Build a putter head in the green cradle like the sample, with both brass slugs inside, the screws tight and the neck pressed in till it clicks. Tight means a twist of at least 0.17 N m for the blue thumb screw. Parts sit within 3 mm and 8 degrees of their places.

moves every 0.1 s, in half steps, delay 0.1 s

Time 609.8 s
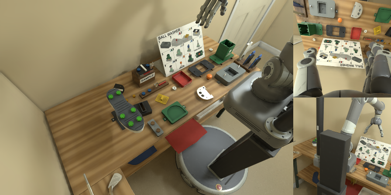C554 R594609471500600500421500439152t500408676i530590678m500590678r470590678e635515385

hold
B497500503
B490500512
B481500525
B472499537
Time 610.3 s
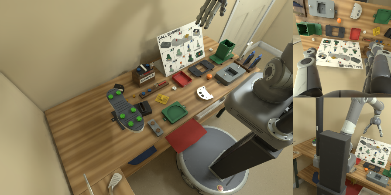C554 R592609466500600500423500436152t500408676i530590678m500590678r470590678e637515381

R500498496 B464498548
B457498555
R499498497 B451497561
B446497569
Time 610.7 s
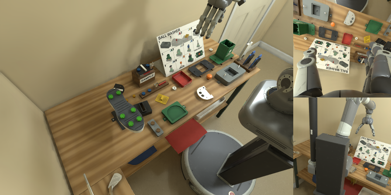C554 R586609441500600500435500424152t500408676i530590678m500590678r470590678e644515365

B443496572
B442496574
B442496573
B444496571
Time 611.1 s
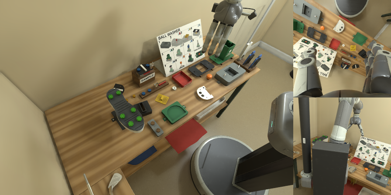C554 R584609406500600500455500411152t500408676i530590678m500590678r470590678e659515345

B448496567
B452497560
B458498551
B465498543
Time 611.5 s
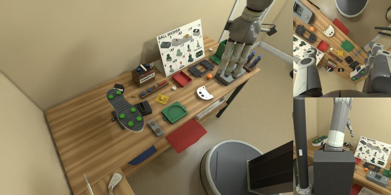C554 R590609377500600500472500404152t500408676i530590678m500590678r470590678e674515332

B474499534
R499502502 B483499521
B493499510
R498502503 B502499506
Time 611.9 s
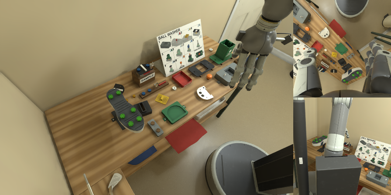C554 R594609367500600500479500402152t500408676i530590678m500590678r470590678e681515328

B512499513
B521500526
B530501539
B539501548
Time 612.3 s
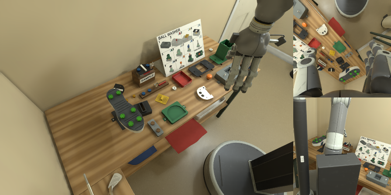C554 R582609361500600500486500401152t500408676i530590678m500590678r470590678e671515327

R497500498 B547502555
B553503563
B558504569
B562504572
